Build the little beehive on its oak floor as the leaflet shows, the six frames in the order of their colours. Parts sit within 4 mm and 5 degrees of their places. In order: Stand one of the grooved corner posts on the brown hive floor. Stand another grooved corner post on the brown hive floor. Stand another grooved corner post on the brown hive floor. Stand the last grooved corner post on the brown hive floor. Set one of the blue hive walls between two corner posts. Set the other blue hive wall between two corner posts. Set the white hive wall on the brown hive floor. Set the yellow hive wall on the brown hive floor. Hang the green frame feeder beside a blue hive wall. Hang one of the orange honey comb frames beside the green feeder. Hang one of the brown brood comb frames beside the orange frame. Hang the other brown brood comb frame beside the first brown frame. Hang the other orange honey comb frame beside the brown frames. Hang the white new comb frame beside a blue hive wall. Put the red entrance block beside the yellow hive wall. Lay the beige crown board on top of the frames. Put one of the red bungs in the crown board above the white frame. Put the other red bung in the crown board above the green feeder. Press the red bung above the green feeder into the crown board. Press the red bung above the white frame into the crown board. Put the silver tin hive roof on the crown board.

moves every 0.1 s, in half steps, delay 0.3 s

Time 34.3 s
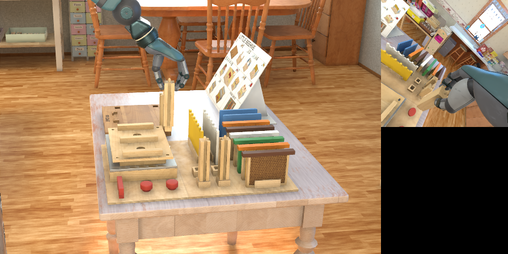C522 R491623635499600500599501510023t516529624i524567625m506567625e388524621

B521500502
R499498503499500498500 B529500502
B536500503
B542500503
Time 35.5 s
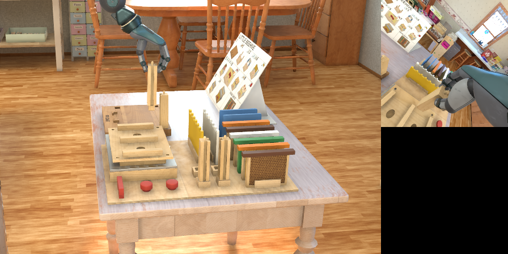C522 R476623681500600500599500513023t515529624i524567625m506567625e374524661

B574500505
B574500504
R500500500500500500500 B573500506
B571501506
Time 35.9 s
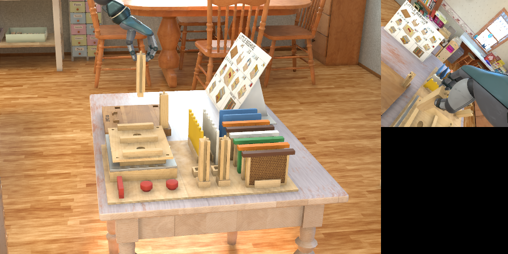C522 R465623713500600500599500515023t515529624i524567625m506567625e364524691

B569500505
B565500504
B561500504
B557500505
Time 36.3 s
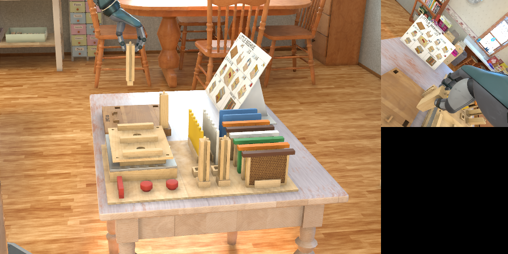C522 R453623744500600500599500516023t515529624i524567625m506567625e352524720

B552500504
B546500504
B540500504
B533500503
